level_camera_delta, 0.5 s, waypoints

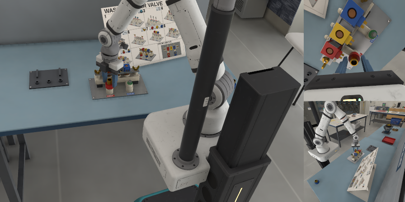R -111 829 1074, 0 100 0, 83 0 -56, 42. Base. Camera 893, 6 65 76, 100 -9 0

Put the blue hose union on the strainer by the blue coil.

R531451506500499500497 B500500500
